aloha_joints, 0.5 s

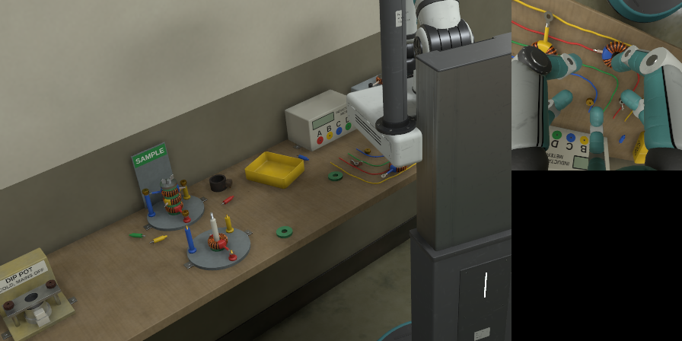R joints 12 36 134 3 10 -92, 399 -70 143, 0 1 -100, 22 98 1, 62, tips 0 -39 147, 37 -12 146, 23 31 146, -23 31 146, -37 -12 146. Torso joints 877. Base. Camera -1180 730 1078, 84 -16 -51, -27 -95 -14
[0.211, 0.626, 2.345, 0.048, 0.172, -1.608, 0.39, 0.000, -0.039, 0.147, 0.037, -0.012, 0.146, 0.023, 0.031, 0.146, -0.023, 0.031, 0.146, -0.037, -0.012, 0.146, 0.877, 0.000, 0.000, 0.000]

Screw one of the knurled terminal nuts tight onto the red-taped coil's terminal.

[0.520, 0.788, 2.065, 0.012, 0.285, -1.891, 0.39, 0.000, -0.039, 0.147, 0.037, -0.012, 0.147, 0.023, 0.031, 0.146, -0.023, 0.032, 0.146, -0.037, -0.012, 0.146, 0.877, 0.000, 0.000, 0.000]
